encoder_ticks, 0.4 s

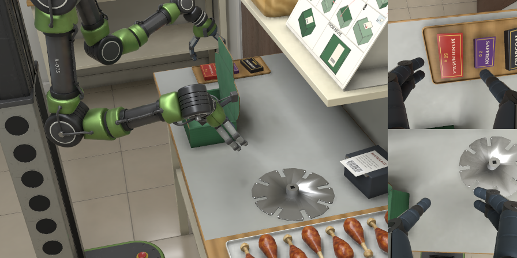R joints 18 -14 121 53 -92 67, 471 -219 142, 56 9 -83, 5 -100 -7, 70, tips 0 -44 145, 12 42 147, -12 43 146. L joints 29 5 100 22 -67 136, 526 431 93, 7 12 -99, 98 -19 5, 90, tips 0 54 145, 12 -53 146, -12 -53 146. Torso joints 747. Base. Camera 183 -1478 996, 11 84 -54, 98 -18 -7
2256,1887,3429,2647,1005,2806,70,0,-44,145,12,42,147,-12,43,146,2373,2101,3190,2302,1282,3600,90,0,54,145,12,-53,146,-12,-53,146,747,0,0,2048

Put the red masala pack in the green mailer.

2257,1886,3430,2648,1005,2805,70,0,-44,145,12,42,147,-12,43,146,2372,2135,3151,2253,1273,3695,91,0,55,145,12,-53,146,-12,-54,146,747,0,0,2048
